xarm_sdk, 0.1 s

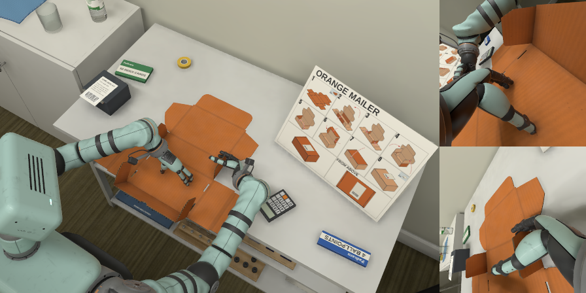R 635 -108 814, 0 100 1, 72 1 -69, 70, tips 13 -2 105, 17 81 105, 4 81 106. L 524 -16 763, 1 -2 -100, -10 100 -2, 81, tips 13 8 104, 18 -86 105, 4 -86 104. Base. Camera 8 -496 1989, 47 29 -84, 52 -85 0
right.set_servo_cartesian([635.0, -108.3, 814.4, -89.4, -46.4, -0.4])
right.set_gripper_position(741)
right.move_thumb(13.1, -1.9, 104.8)
right.move_index(17.4, 81.2, 105.4)
right.move_middle(3.5, 80.8, 105.6)
left.set_servo_cartesian([523.8, -15.8, 762.7, -178.9, 0.3, -174.4])
left.set_gripper_position(850)
left.move_thumb(12.5, 8.2, 104.0)
left.move_index(17.9, -86.0, 105.2)
left.move_middle(3.6, -85.9, 104.0)
base.move(0.0, 0.0, 0.0)

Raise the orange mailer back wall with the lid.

right.set_servo_cartesian([619.5, -108.1, 822.5, -90.0, -49.6, 0.0])
right.set_gripper_position(745)
right.move_thumb(13.1, -2.6, 105.1)
right.move_index(17.4, 81.4, 105.5)
right.move_middle(3.6, 81.0, 105.6)
left.set_servo_cartesian([523.7, -14.5, 754.2, -180.1, 0.0, -174.5])
left.move_thumb(13.0, 8.5, 103.9)
left.move_index(17.9, -85.8, 105.2)
left.move_middle(3.5, -85.9, 105.2)
base.move(0.0, -0.1, 0.0)
